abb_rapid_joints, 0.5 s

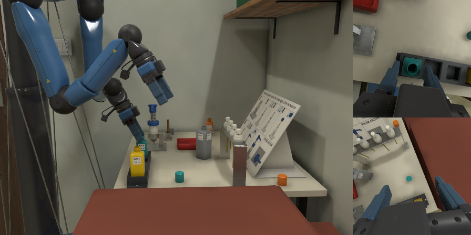R joints -5 11 126 0 -108 0, 540 -175 303, 50 5 -87, 9 -100 0, 94. L joints -50 -8 112 -25 -92 63, 373 16 112, 44 13 -89, 28 -96 0, 51. Torso joints 752. Base. Camera 829 -1162 466, -24 95 -22, 97 25 -1
T_ROB_R: MoveAbsJ [-4.9,11.5,126.1,0.3,-107.6,0.1], vmax, fine, tool0;
T_ROB_R: g_MoveTo 94.0;
T_ROB_L: MoveAbsJ [-49.6,-8.5,112.2,-24.6,-91.7,62.7], vmax, fine, tool0;
T_ROB_L: g_MoveTo 51.4;
Set_torso [751.8];
Set_base [0.0,0.0,0.0];

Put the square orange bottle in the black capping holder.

T_ROB_R: MoveAbsJ [-5.0,11.4,126.3,0.1,-107.7,0.2], vmax, fine, tool0;
T_ROB_L: MoveAbsJ [-35.6,-0.4,111.9,-23.6,-98.6,58.3], vmax, fine, tool0;
T_ROB_L: g_MoveTo 64.4;
Set_base [0.0,0.1,0.0];
